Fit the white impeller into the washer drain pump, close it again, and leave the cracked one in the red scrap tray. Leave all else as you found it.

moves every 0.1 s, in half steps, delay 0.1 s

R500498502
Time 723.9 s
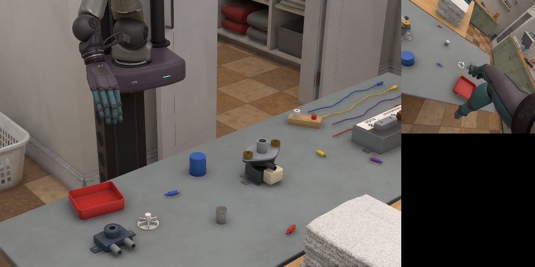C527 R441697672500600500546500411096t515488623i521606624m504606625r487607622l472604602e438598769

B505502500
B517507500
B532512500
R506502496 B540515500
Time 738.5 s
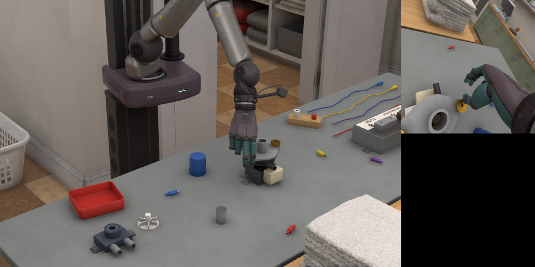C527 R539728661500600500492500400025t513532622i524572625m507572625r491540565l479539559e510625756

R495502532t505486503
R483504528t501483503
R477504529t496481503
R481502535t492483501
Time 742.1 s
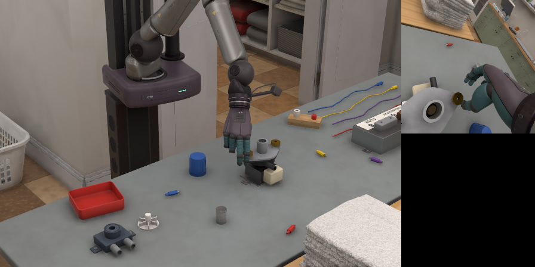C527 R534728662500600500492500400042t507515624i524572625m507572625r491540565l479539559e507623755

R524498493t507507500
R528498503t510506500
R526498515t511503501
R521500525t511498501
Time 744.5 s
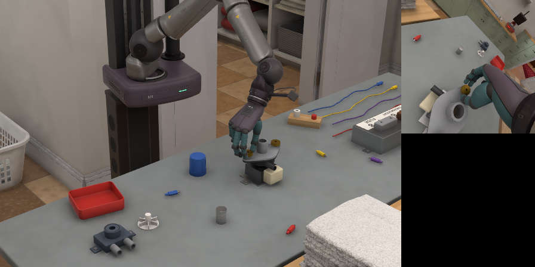C527 R538728670501600500427500432030t515524624i523569626m506569625r490540566l478539559e521633764

R498498504500618500500
R496498504502592500500t500501500
R496498504502558500500t500506500i500494500m500495500
R496498502502530500500
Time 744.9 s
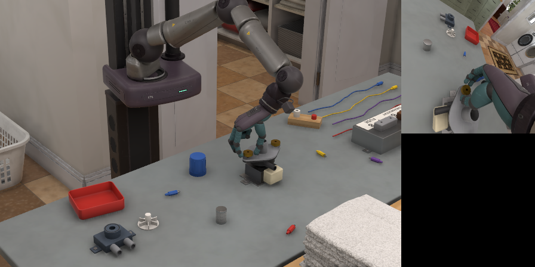C527 R538728671500600499400500490031t515523624i523569626m506570626r490540566l478539560e527647753

Rt500505500i500494500m500494500
Rt500499500i500494500m500494500
R496498500500492500500t500505499i500497499m500497499
R498498500500476500500t501517495i499492497m499493496r500500498l501500498
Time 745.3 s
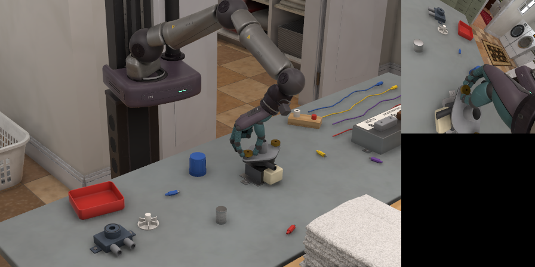C527 R538728671500600500400500498023t515525625i524563626m507564626r490540566l478539560e527650750

R498498500500446500500t503528491i498489496m499490495r500500497
R498496500500410500500t503530489i498487495m499488494l501500497
R496496500500380500500i498486495m500487494r500500497
R496496502498364500500r500500497l501500498
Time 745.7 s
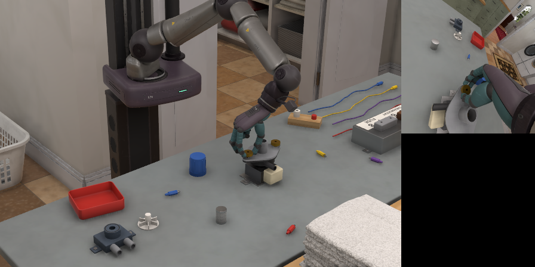C527 R538728671500600500411500455019t515529624i524562625m506563625r490540563l479539557e526641759

R496496502498360500500m500488495l500500498
R496496502498360500500r500500497l500500498
R496498500498366500500
R494498500498374500500t502528489r500501497l500501498
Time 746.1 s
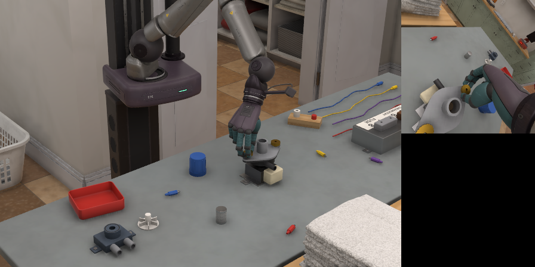C527 R538728671500600500463500407019t516529624i524562625m506563625r490540560l479540554e518629765

R494498502498384500500
R494498500500400498500
R494498500500416498500i497485495r500501498l500501498e376472415
R496498500500426498500
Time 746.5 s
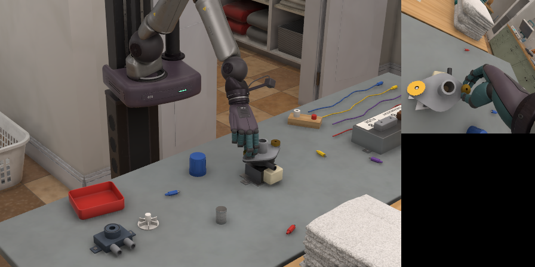C527 R538728671500600500529500404019t516529624i524563625m506563625r490541558l478541553e498617756

R496498500498430500500e376500411
R496498498500428500500t501527490m500487495r499502499e365514403
R496498498500428498500e363530403
R496498498502426498500e368544405
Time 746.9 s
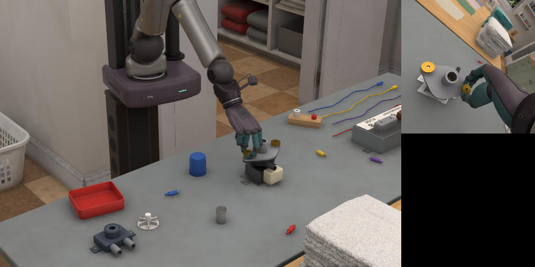C527 R538728671499600499570500429019t515530624i524563626m506564625r490543556l478541551e472617737

R496498498502418498500
R496498498504398498500e367596391
R496496498502390498500
R494496496502404496500
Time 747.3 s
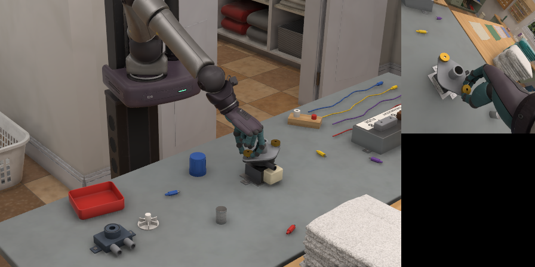C527 R538728671499600499597501477019t514529624i523563625m506564625r490543556l478541551e451630721

R494494498502432496500
R496490498502464498500
R496488498
hold
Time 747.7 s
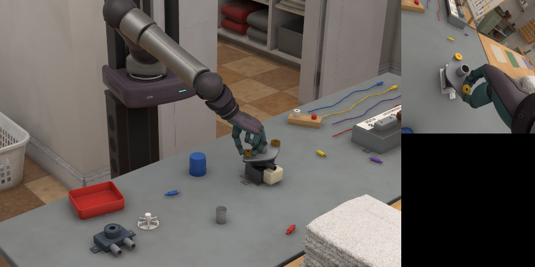C527 R538727671500600499600500507019t514529624i524563626m506564626r490543556l478541551e446639715

hold
hold
R496484498502504500500
R492472496500508500500
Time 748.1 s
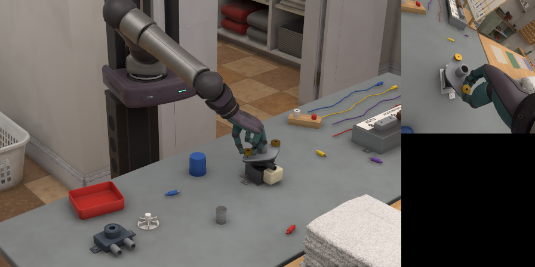C527 R538726671500600499600500507019t514529624i524563626m506564626r490543556l478541551e446639715

R478466483500520500500
R459472471500530500500t505527490m499486493
R441482453500540500500
R433494446500544500500
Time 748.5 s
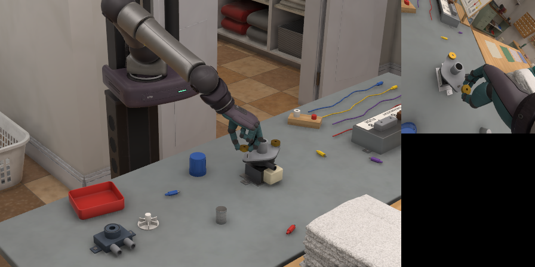C527 R532721666500600499600500492019t515529624i524563626m506563625r490543556l478541551e444634719

R435510446500544498500
R445528453500544500500
R457548465500544500500
R467562473500546500500t502527490m500488495
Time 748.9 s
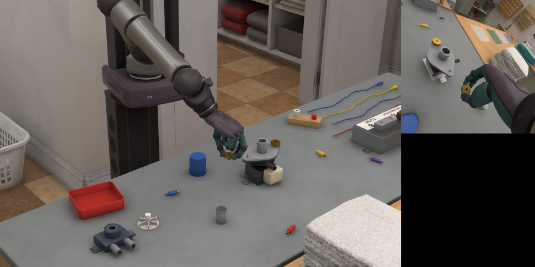C527 R522725657500600500594500466019t516529624i523563626m506563625r490543556l478541551e442632721

R478574483500546500500
R484582488500546500500
R490584494498542500500
R494580496498536500500
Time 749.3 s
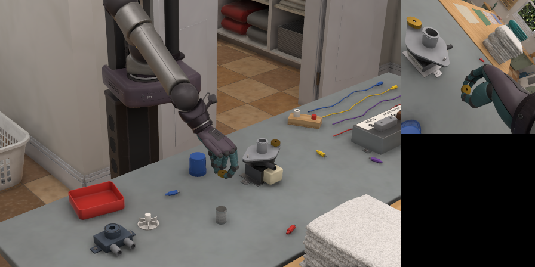C527 R519739654500600500581500442019t515529624i523563626m506563625r490543556l478541551e449632719

R496566500498524500500
R498550502500514500500
R498528502
hold
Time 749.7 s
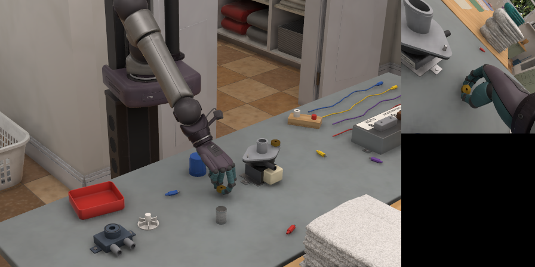C527 R519749654501600500574500433019t515529624i523563626m506563625r490543556l478541551e454635717

R500502502
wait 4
R500498502
hold
hold
Rt501514496i499492498m500494498
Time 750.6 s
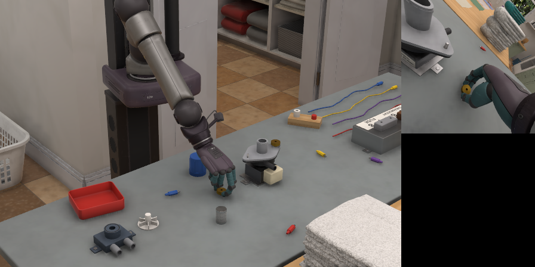C527 R519749654500600500574500433019t515529624i523563626m506563625r490543556l478541551e454635716

R500496502t499500500i500499500m500499500
R500482502t500498500i500502500m500502500
R500464502500504500500t500496500i500504500m500504500
R500434504500514500500t500493500i500510500m500509500r500499502l500499501
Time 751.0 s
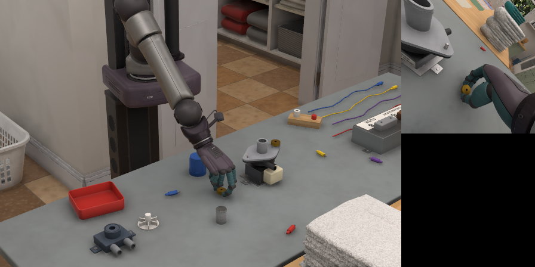C527 R519748654500600500574500433023t515526624i524564626m506565625r490543556l478541551e455633718

R504412508500526500500m500508500r501497503l501497503
R512398514500536500500t500496500i500505500m500504500r500499505l501498505
R523396521500542500500t500499500r500499504
R535402531500544500500r500501505
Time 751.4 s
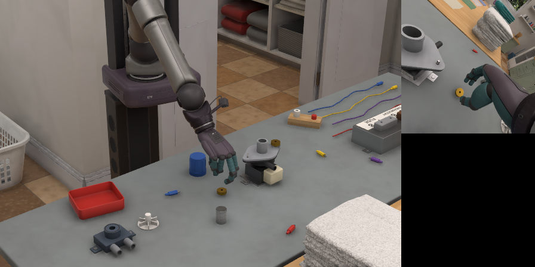C527 R520734655500600500563500422037t515521624i524573626m506573625r490541560l479539555e466621731

R545412541500544500500r500499505l500500502
R557426551500544500500e613464617
R568442560500544500500r500500502l500500502e603480609
R580462570500544500500r500500501e597494602
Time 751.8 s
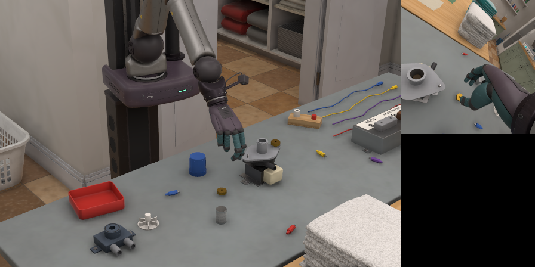C527 R529720663501600500541500409037t515520624i524573626m506572625r490540565l478539557e484613751

R588478578500544502500l501500502e597506598
R594490584500544502500e598518596
R598498584498544500500e596526590
R594504582498542500500e588534582
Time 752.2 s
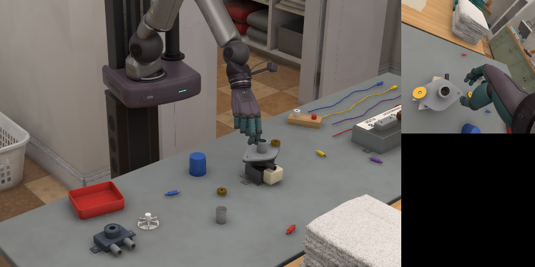C527 R544716675500600500516500401037t515521624i524573626m506572625r490540566l479539559e500615767

R586510576498540500500
R564516558500532500500
R541518539500524500500
R519514520
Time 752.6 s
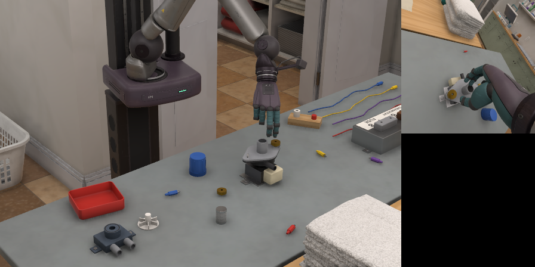C527 R558718687500600499494499400037t515521624i524573626m506572625r490540566l479539559e512621777

hold
hold
hold
hold
hold
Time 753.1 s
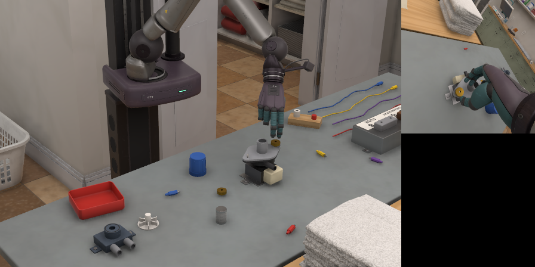C527 R560720689500600500490500400037t515521624i524573626m506572625r490540566l479539559e513622777

hold
R496498500
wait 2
R496518500500502500500
R498534500
R498548500
R498546500
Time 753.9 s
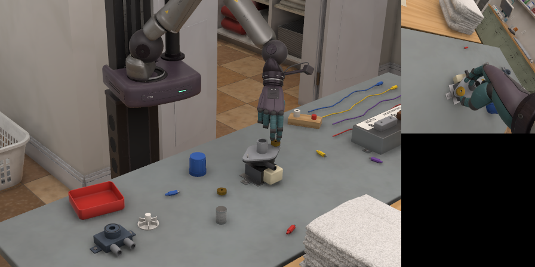C527 R559723689500600500489500401037t515521624i524573626m506572625r490540566l479539559e514623777

R496532502
R498518502502500498500t500505500i500493499m501495500
hold
Rt500505500i500494500m500495500
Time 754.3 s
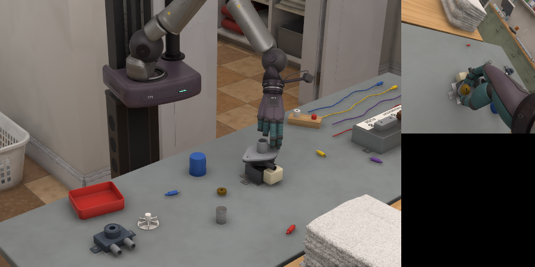C527 R560729689500600500489500401029t515524624i524568625m507569625r490540566l479539559e518626776

Rt500505500i500496500m500495500
Rt500504500i500496500m500495500
Rt500502500i500495500m500495500
Ri500499500m500499500
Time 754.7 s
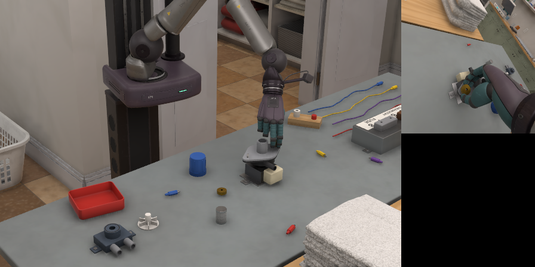C527 R560729689501600501489501401023t515526625i524564626m507564626r490540566l479539559e517626776

Rt501512497i499495499m500495498r500500499l500500499
Rt502523492i498491496m499491495r500500497l500500497
R496498500498490500500t503529489i498487495m499487494l501500497
R496498500498476500500i498487495r500500497
R496496500500450500500t503528490i498486496m500487495r500500497l501501498
R496498498500424500500l500500498
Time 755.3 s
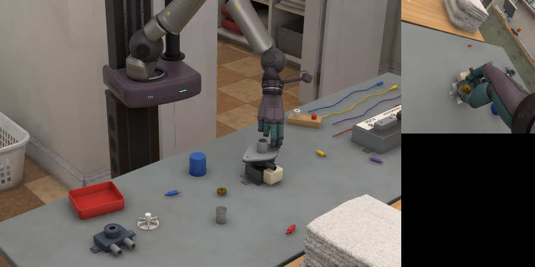C527 R560729689500600500497500400019t515529624i524563625m506563625r490540563l479539556e515624775

R496498500500406500500r500500497l500500498
R496498500500406498500r500500497l500500498e401458398
R496498500500414498500
R496498500500424498500i497486495r500501497l500501498e395486389
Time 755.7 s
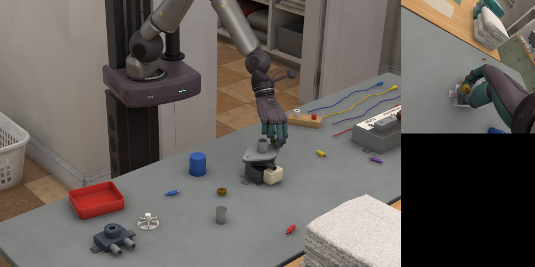C527 R559729689500600501541501409019t515529624i524563625m507563625r490540560l479539554e504618764

R498498500500430498500t501520494i498490497m499491497r500501499
R498498500500436498500t500506499i499497499m500497499r500500501l500500501
R500498498500446498500t500499500i500501500m500501500
R510498492500466498500t500497500i500503500m501503500
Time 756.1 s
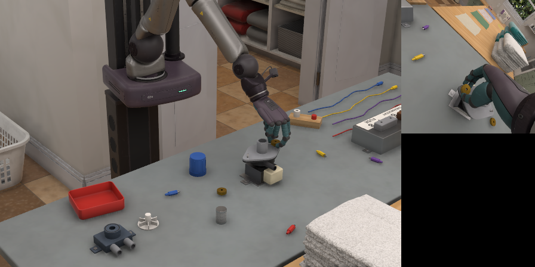C527 R560729689500600500578500437021t516528625i524564626m506563625r490540559l479540553e482618741

R518500486t499496500i500506500m500506500
R517500478500494498500t498493499i500509500m500509500r500500502l501499502
R509502474i500506500r500500504l501498503
R507500472t498502499r500500504
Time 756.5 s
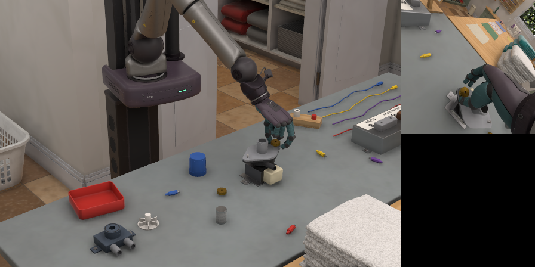C527 R562729687500600500584500446037t517517625i524570626m507569625r490540560l479539554e480620736

R511500476t498507499m500501500r499501503l500500502
R520498481t498509499r500500502
R526500491t500511499r500500502l500500501
R528498503t502512499r500500502l500500502
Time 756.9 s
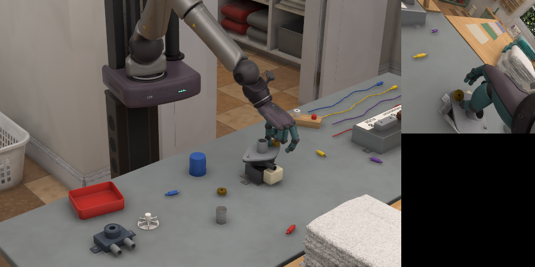C527 R564729682501600500585499447043t511514624i524572626m507573625r490540564l479539557e481623733

R526498515t505511500
R519498524t507508500
R511500530t508504500l500501501
R497502532t508499501
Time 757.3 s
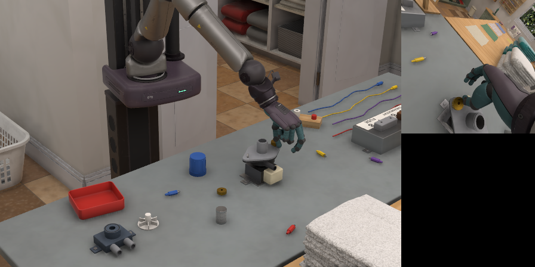C527 R568729683501600500585499447029t511529623i524572626m507573625r490540566l479538559e484623734

R487502530t507495502
R477502525t505491502
R470504517t503487502
R466504503t499485503
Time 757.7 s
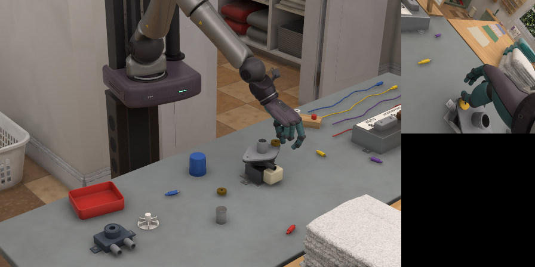C527 R567728687501600499585499447024t520533622i524572626m507573625r490540566l478539560e483621736

R468504493t495483503
R473504481t491484502
R481504472t489487501
R495502470t488496500
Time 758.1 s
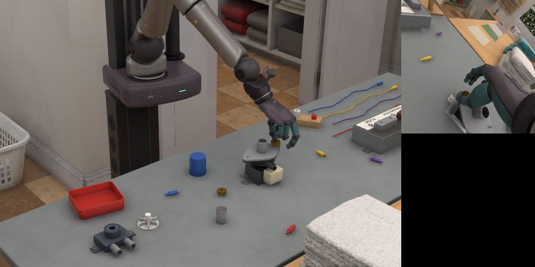C527 R563729687501600500585499447044t523513625i524572626m507573625r490540566l478539560e480621735

R507500474t489503499
R520498483t493506499
R524498493t497507499
R524498503t501507499
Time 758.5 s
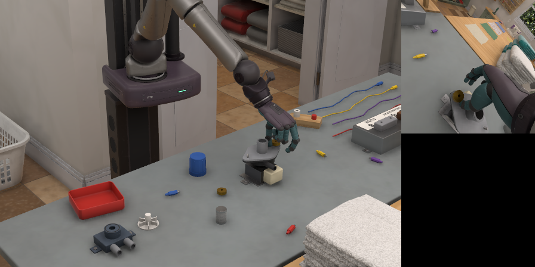C527 R564729682501600500585499447044t509513624i524572626m507573625r490540566l478539560e481623733

R522498511t504508500
R517498522t507508500
R511498530t510507500
R499498534t512505500
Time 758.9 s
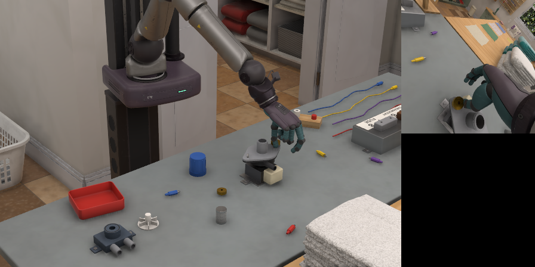C527 R567729682501600500585499447038t505520623i524572626m507573625r490540566l478539560e483623733

R489500534t514499501
R477502529t512493502
R468504517t508488503
R466504503t504484504
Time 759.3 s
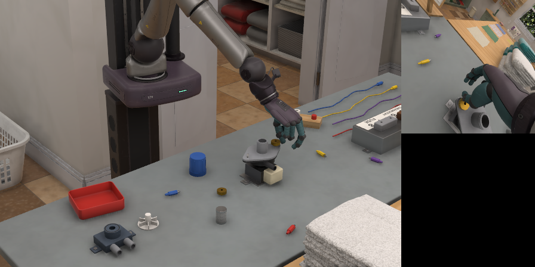C527 R567728687501600500585499447024t520533621i524572626m507573625r490540566l478539560e483621737

R468504491t499483504
R473504481t494483503
R481504474t493488501
R495500470t488495500
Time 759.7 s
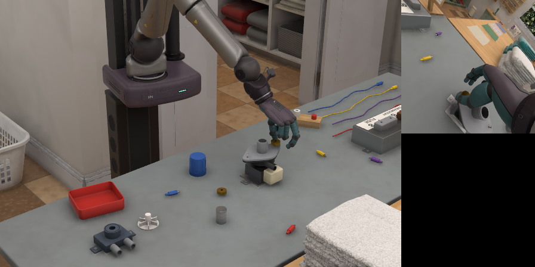C527 R563729687501600500585500447044t526514626i524572626m507573625r490540566l478539560e480621735

R505500474t490501499
R518498482t490507499
R524498491t494511499
R526498501t498512499
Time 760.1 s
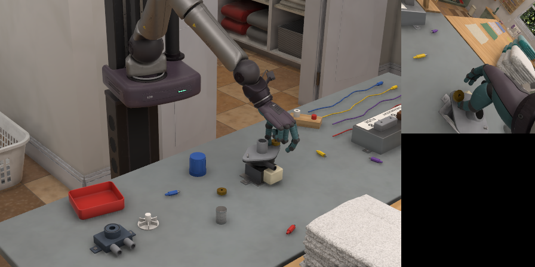C527 R564729682501600500585500447049t511509625i524572626m507573625r490540566l478539560e481623733

R524498511t503512499
R519496522t506511500
R511498530t509509500
R499498534t511505501
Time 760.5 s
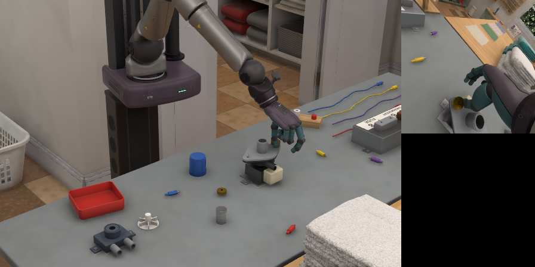C527 R568729683501600500585499447034t506524623i524572626m507573625r490540566l478539560e484623734

R487500532t512499501
R477502527t510493502
R468504517t507489502
R466504503t503486503
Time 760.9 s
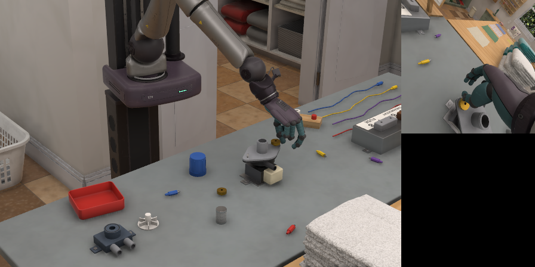C527 R567728687501600500585499447024t520533622i524572626m507573625r490540566l478539560e483621737

R464504495t498484503
R462502499t493484502
R460502507t491487501
R472498509t490493500
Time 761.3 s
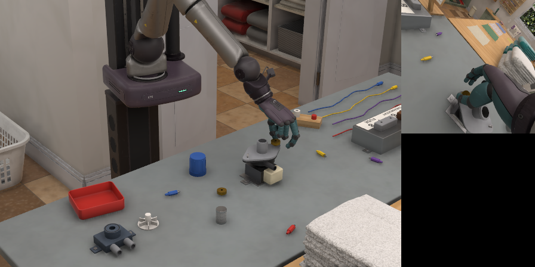C527 R562729688501600500585499447040t522517625i524572626m507573625r490540566l478539560e479620737

Rt495502500
R494498504t497506500
Rt499507500
hold
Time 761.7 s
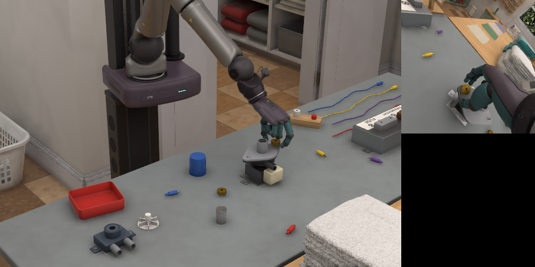C527 R560728689501600500585499447040t515518625i524572626m507573625r490540566l478539560e478619737

hold
R506498496
R516500488
R519500479
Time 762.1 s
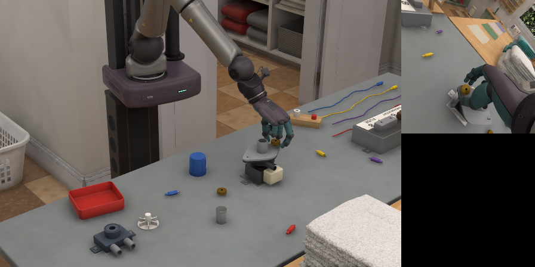C527 R561728688501600500585499447037t515520625i524572626m507573625r490540566l478539560e479619737

R511500476
R507498474t500504499
R507498474t499508499
R515498478t499510499
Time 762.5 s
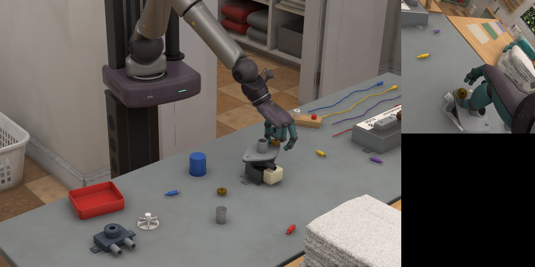C527 R562729684500600500585500447044t515513625i524572626m507573625r490540566l478539560e480621735

R524496485t501512499
R528496497t503512498
R528496509t505511498
R523496519t507508499
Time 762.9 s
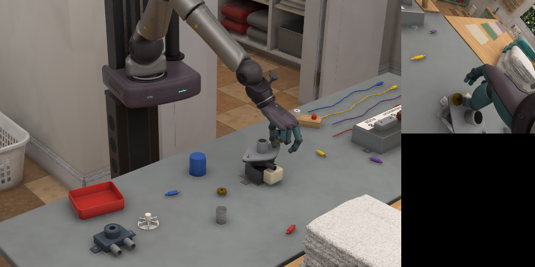C527 R565729681500600500585500447035t510522624i524572626m507573625r490540566l478539560e481623733

R515498528t507504500
R503498532t507499501
R491500532t506495502
R481500527t504492502
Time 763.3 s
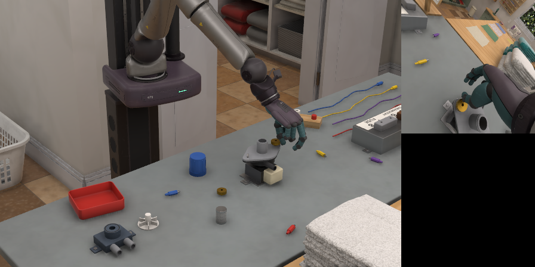C527 R568728685501600500585499447026t516532622i524572626m507573625r490540566l478539560e484623735

R472502519t502489502
R468502507t499487502
R466502497t496485502
R470502485t492484502
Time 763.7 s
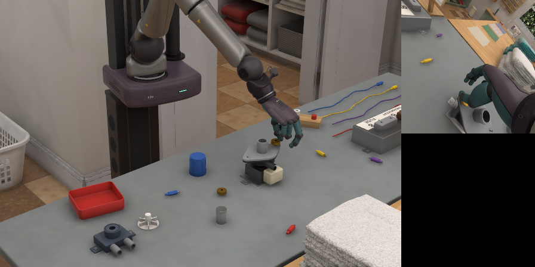C527 R566728688501600500585499447029t524529623i524572626m507573625r490540566l478539560e482620737

R475500475t489487502
R487500468t488493501
R501498470t489501500
R515498480t494505499
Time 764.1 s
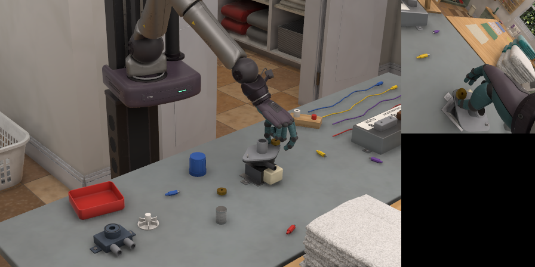C527 R562728683501600500584500446046t513512625i524572626m507573625r490540566l478539560e479622734

R522498489t497506499
R524498499t500507499
R524498507t503507500
R520496515t506508500
